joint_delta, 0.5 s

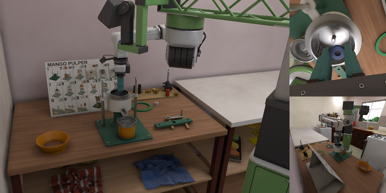R joints 64 94 -95 124 -90 83 21, 666 -21 209, 0 0 -100, 63 -78 0, 26. Torso joints 407. Base. Camera -175 910 703, 55 -74 -40, -79 -61 4

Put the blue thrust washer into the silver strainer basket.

R480465449498444475523475 B500500500
